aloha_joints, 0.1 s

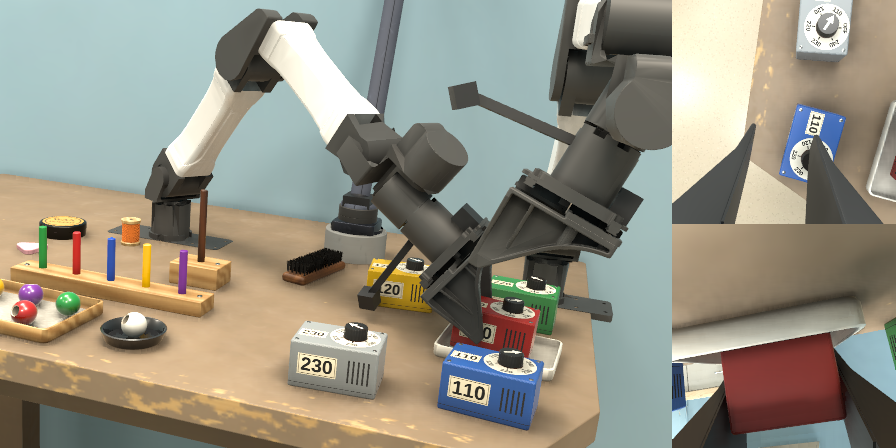R joints 60 41 84 5 70 -16, 307 231 29, 6 80 -60, -100 8 0, 60. L joints -6 34 58 84 67 81, 491 237 166, 11 -39 -92, -99 4 -13, 40. Camera 1200 283 348, -94 -25 -23, -28 96 9
[-0.103, 0.588, 1.005, 1.472, 1.163, 1.420, 0.53, 1.054, 0.710, 1.471, 0.080, 1.222, -0.273, 0.80]

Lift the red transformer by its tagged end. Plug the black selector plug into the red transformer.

[-0.103, 0.588, 1.005, 1.472, 1.163, 1.420, 0.53, 1.054, 0.714, 1.470, 0.074, 1.221, -0.271, 0.65]
